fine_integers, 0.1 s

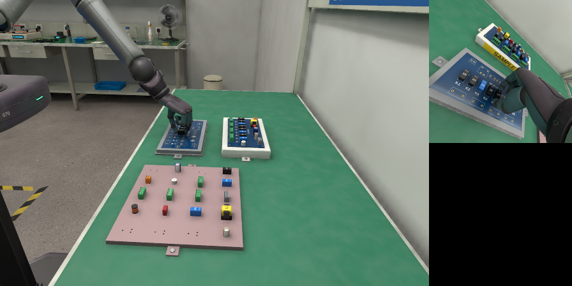R 490 295 25, 0 0 -100, 100 -1 0, 10, tips 15 29 124, 15 63 126, 7 43 72, -10 40 64, -21 40 58. Base. Camera 646 -589 422, -4 89 -45, 100 6 2
48954,29547,2505,22261,22128,-11,958,1482,2850,12434,1512,6297,12575,662,4319,7168,-982,4031,6372,-2105,3970,5753,0,0,0

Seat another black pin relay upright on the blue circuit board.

48890,29578,2488,22260,22140,-16,0,1633,4048,12084,1692,4958,12180,662,4319,6875,-982,4030,6084,-2011,3958,5525,-3,-5,1
